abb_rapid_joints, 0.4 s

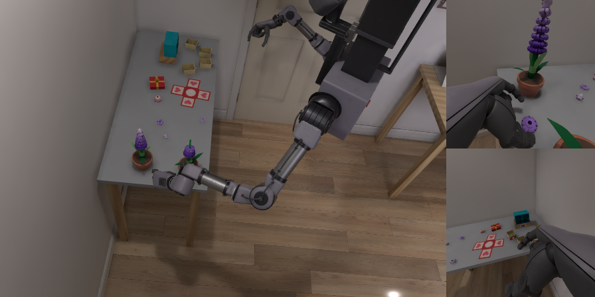R joints 21 42 99 73 -77 24, 552 -356 1003, -8 64 -77, 100 3 -8, 45, tips 15 5 124, 24 87 126, 5 44 74, -11 40 66, -27 37 59. L joints 0 44 82 68 -39 25, 515 491 813, 26 -59 -76, -88 -47 5, 40, tips 15 -9 124, 24 -84 126, 5 -43 74, -11 -40 66, -27 -38 59. Torso joints 460. Base. Camera -53 1222 2296, 23 -55 -80, -84 -53 11
T_ROB_R: MoveAbsJ [20.6,42.4,99.2,73.2,-77.0,24.3], vmax, fine, tool0;
T_ROB_R: g_MoveTo 45.2;
T_ROB_R: Set_thumb [15.2,5.3,124.3];
T_ROB_R: Set_index [24.2,87.3,125.6];
T_ROB_R: Set_middle [5.0,43.7,73.8];
T_ROB_R: Set_ring [-11.3,40.2,65.9];
T_ROB_R: Set_little [-27.0,37.4,59.2];
T_ROB_L: MoveAbsJ [0.1,43.7,82.4,68.1,-38.8,25.0], vmax, fine, tool0;
T_ROB_L: g_MoveTo 40.0;
T_ROB_L: Set_thumb [14.8,-8.5,124.5];
T_ROB_L: Set_index [23.8,-84.0,125.7];
T_ROB_L: Set_middle [5.0,-43.1,73.8];
T_ROB_L: Set_ring [-11.3,-40.1,66.2];
T_ROB_L: Set_little [-27.1,-37.7,59.1];
Set_torso [460.1];
Set_base [0.0,0.0,0.0];

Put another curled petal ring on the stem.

T_ROB_R: MoveAbsJ [20.6,42.4,99.2,73.3,-77.0,24.3], vmax, fine, tool0;
T_ROB_R: g_MoveTo 44.9;
T_ROB_R: Set_thumb [15.1,4.8,124.3];
T_ROB_R: Set_index [24.1,87.7,125.8];
T_ROB_R: Set_middle [5.0,44.1,73.0];
T_ROB_R: Set_ring [-11.4,40.3,65.8];
T_ROB_R: Set_little [-27.2,37.5,58.9];
T_ROB_L: MoveAbsJ [0.8,43.4,81.8,68.3,-39.4,23.9], vmax, fine, tool0;
T_ROB_L: g_MoveTo 39.9;
T_ROB_L: Set_thumb [14.7,-8.5,124.5];
T_ROB_L: Set_index [23.7,-83.5,125.7];
T_ROB_L: Set_middle [5.0,-43.1,73.9];
T_ROB_L: Set_ring [-11.5,-40.0,65.6];
T_ROB_L: Set_little [-27.4,-37.7,58.4];
Set_base [-0.1,0.0,0.0];
